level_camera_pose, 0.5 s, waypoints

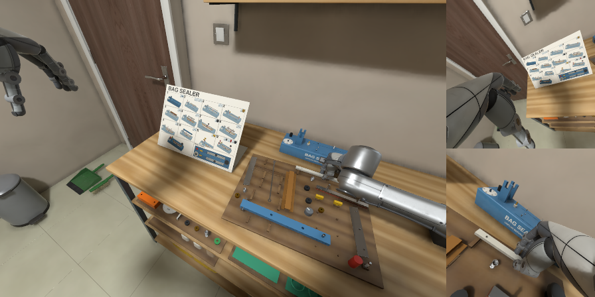R 415 543 475, -2 100 7, 41 -6 91, 9, tips 16 38 134, 26 63 135, 6 63 135, -10 43 67. L -374 155 357, 0 100 0, -6 0 -100, 104, tips 9 10 133, 25 -112 135, 6 -113 135, -11 -113 131. Base. Camera 569, 0 65 76, 100 0 0
R604636369498600507541494591009t500500500i500500500m500500500r500500500 L407539339500600500494500400104t500500500i500500500m500500500r500500500 B500500500

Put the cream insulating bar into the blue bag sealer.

R604625369498600508541494591000t501516495i498492498m499493497r500501494
